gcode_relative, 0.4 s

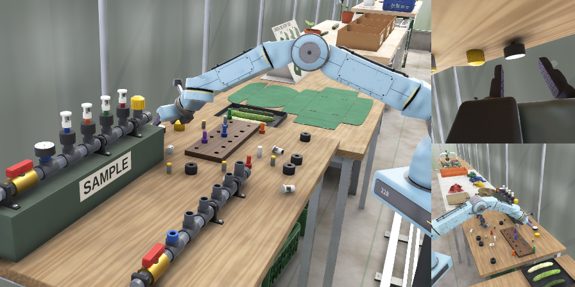R 663 -514 57, 23 -68 -70, 95 32 0, 54. Base. Camera 1078 882 571, -35 -86 -37, -93 36 5

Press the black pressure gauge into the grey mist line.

G91 G1 X3.4 Y-12.2 Z-11.9 A-0.2 B-0.4 C-0.5 S53.9
